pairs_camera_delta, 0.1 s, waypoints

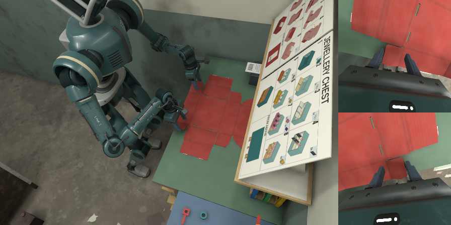R 61 52 1184, 40 60 70, -41 79 -44, 57. L 160 -159 1325, 35 66 66, -31 75 -59, 58. Base. Camera 1041, -11 -58 -81

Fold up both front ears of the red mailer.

R: position x=+5 y=-35 z=+4 rotation rx=+3.9 ry=+0.1 rz=-4.8 grip=-11 | L: position x=-17 y=+16 z=-27 rotation rx=-4.6 ry=+1.7 rz=+3.4 grip=-12 | base forward=+0 left=+0 turn_left=+0.0
